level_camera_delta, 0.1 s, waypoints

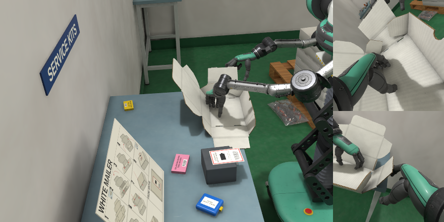R 281 901 1642, -37 87 -32, -93 -34 14, 80, tips 15 -1 124, 24 94 126, 6 94 125, -10 40 66, -22 39 59. L 167 963 1446, -8 100 0, 10 1 -100, 62, tips 15 -5 124, 21 -78 124, 4 -86 125, -12 -87 122, -27 -89 109. Base. Camera 1830, -4 55 83, 100 7 0

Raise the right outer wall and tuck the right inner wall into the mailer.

R497503502501500500499t500500500i500500500m500500500r500500500l500500500 L500512499499501500499t500496500i500493501m500500500r500500500l500500500 B500500500
